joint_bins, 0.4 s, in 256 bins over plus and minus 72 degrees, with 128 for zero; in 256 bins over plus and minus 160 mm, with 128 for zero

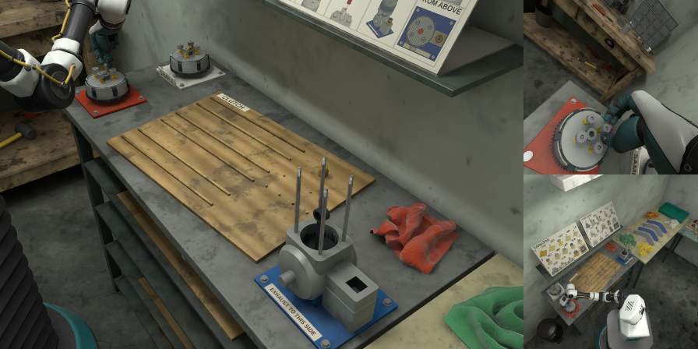R joints 25 19 91 43 -88 -40, 530 -272 105, 1 -1 -100, 71 71 0, 19, tips 15 30 125, 24 63 126, 7 64 126, -10 40 66, -21 39 59. Torso joints 449. Base. Camera -761 -871 759, 78 10 -61, 13 -99 0

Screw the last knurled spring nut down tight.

156 124 84 137 95 54 48 128 128 128 128 128 128 128 128 128 128 128 128 128 128 128 128 128 128 128
